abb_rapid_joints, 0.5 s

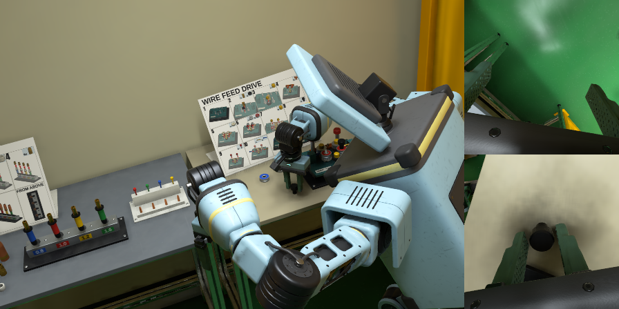R joints 111 33 -85 111 -97 93 -14, 461 -115 29, 0 0 -100, 100 3 0, 33. L joints 27 109 25 116 117 -100 33, 373 421 248, 0 0 -100, 0 100 0, 110. Torso joints 360. Base. Camera -249 1123 1118, 51 -67 -54, -84 -53 -14
T_ROB_R: MoveAbsJ [111.1,33.0,-84.8,110.9,-97.2,92.8,-14.4], vmax, fine, tool0;
T_ROB_R: g_MoveTo 33.5;
T_ROB_L: MoveAbsJ [27.2,109.3,24.9,115.8,117.0,-99.7,33.0], vmax, fine, tool0;
T_ROB_L: g_MoveTo 110.0;
Set_torso [360.0];
Set_base [0.0,0.0,0.0];

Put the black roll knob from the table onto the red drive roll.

T_ROB_R: g_MoveTo 0.5;
Set_base [0.0,-0.1,0.0];
